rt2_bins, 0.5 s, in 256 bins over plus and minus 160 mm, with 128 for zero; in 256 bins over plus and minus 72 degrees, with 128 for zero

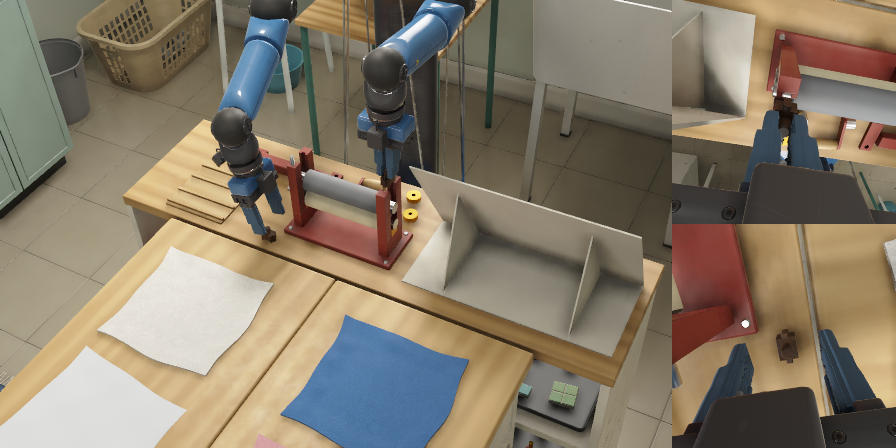R 627 -218 61, 9 22 -97, 93 -38 0, 58. L 639 34 218, 0 0 -100, -37 -93 0, 11. Base. Camera 1963 204 1342, -71 -15 -69, -14 99 -7

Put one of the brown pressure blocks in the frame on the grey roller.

0 128 127 119 128 128 128 168 128 128 122 129 128 126 239 128 128 128
